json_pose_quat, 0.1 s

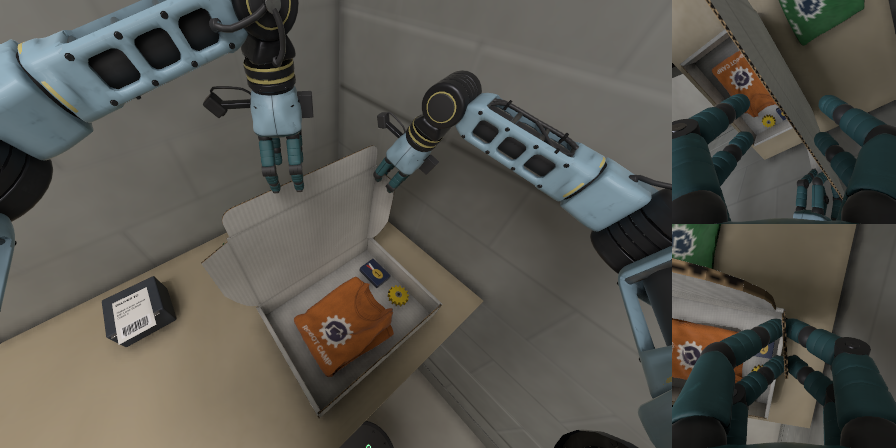R 585 -143 296, 27 26 -93, 71 -70 1, 0, tips 19 -6 130, 19 6 130, -19 8 131, -19 -5 131. L 490 57 408, 1 0 -100, 100 4 1, 55, tips 18 36 131, 19 -35 131, -19 -36 131, -19 36 131. Base. Head -3 49. Camera 134 -5 677, 66 -3 -75, -5 -100 0
{"right": {"position": [0.585, -0.143, 0.296], "rotation": [0.069, -0.905, -0.382, -0.177], "gripper": 0.000, "thumb": [0.019, -0.006, 0.130], "index": [0.019, 0.006, 0.130], "middle": [-0.019, 0.008, 0.131], "ring": [-0.019, -0.005, 0.131]}, "left": {"position": [0.490, 0.057, 0.408], "rotation": [0.002, 0.691, 0.723, 0.002], "gripper": 0.055, "thumb": [0.018, 0.036, 0.131], "index": [0.019, -0.035, 0.131], "middle": [-0.019, -0.036, 0.131], "ring": [-0.019, 0.036, 0.131]}, "base": [0.000, 0.000, 0.000], "head": [-0.052, 0.851]}

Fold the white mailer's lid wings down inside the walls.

{"right": {"position": [0.585, -0.143, 0.297], "rotation": [0.070, -0.905, -0.380, -0.179], "thumb": [0.018, 0.017, 0.116], "index": [0.019, -0.025, 0.108], "middle": [-0.019, -0.030, 0.101], "ring": [-0.019, 0.026, 0.110]}, "left": {"position": [0.485, 0.065, 0.414], "rotation": [0.002, 0.766, 0.643, 0.001]}}
